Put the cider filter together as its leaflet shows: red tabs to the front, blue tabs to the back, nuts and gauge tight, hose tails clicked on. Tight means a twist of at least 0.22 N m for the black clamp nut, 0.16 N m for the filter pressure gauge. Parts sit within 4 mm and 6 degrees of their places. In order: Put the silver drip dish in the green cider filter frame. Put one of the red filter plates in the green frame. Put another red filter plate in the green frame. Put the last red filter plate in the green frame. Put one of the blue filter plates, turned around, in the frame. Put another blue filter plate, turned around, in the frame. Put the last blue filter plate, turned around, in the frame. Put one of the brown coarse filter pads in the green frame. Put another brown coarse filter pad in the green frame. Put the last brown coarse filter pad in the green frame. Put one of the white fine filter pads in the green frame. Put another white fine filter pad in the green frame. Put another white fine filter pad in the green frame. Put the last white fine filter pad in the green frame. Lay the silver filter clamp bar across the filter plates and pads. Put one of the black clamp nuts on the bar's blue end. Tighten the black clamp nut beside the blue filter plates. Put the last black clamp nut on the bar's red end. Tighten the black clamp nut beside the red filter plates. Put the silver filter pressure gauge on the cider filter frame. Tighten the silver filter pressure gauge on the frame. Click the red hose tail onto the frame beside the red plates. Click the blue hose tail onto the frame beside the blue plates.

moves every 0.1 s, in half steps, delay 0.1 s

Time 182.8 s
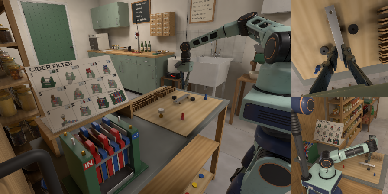C522 R566596520500600500424500565017e633497473

R500554500
R500558500
R500552500e496534507
R500542500
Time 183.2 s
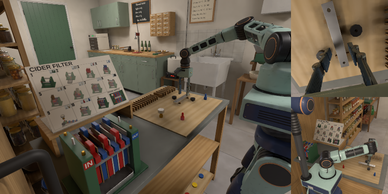C522 R566608520501600500424501565050e632503475

R498524499
hold
hold
hold
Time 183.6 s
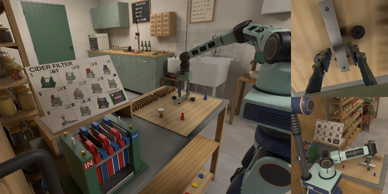C522 R566611520500600500424500565050e631505475

R502500501500500500460
R502500501500500500460
R500500500500500500460
R500500500500500500462
hold
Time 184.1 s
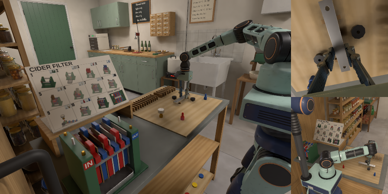C522 R566611520500600500424500565030e632505475

hold
hold
hold
R500478500
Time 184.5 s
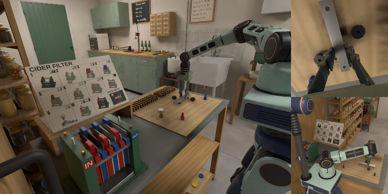C522 R566611520500600500424500565029e632505475

R495454494
R483430474
R466422447e502446488
R450428425e494448487
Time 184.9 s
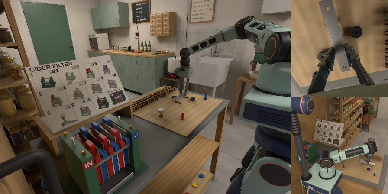C522 R563600517500600501424500565029e632495473

R441440408e483452488
R437452400e472456489
R435456395497502501500e466460489
R433460395e459464489
